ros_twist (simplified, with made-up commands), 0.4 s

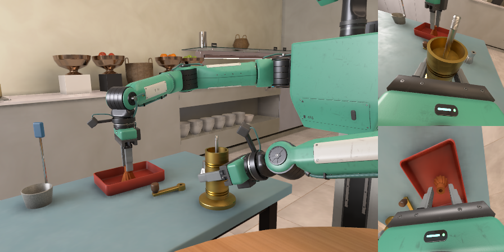R 731 -291 56, 0 0 -100, -10 -100 0, 40. L 588 -42 73, 32 -88 -34, -94 -34 0, 59. Camera 978 510 334, -50 -84 -19, -86 52 -3

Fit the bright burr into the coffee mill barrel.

right_twist: {linear: {x: -0.082, y: 0.037, z: 0.135}, angular: {x: 0.00, y: 0.00, z: 0.00}}
right_gripper: {position: 0.050}
left_twist: {linear: {x: 0.000, y: 0.000, z: 0.000}, angular: {x: 0.00, y: 0.00, z: 0.00}}
left_gripper: {position: 0.049}
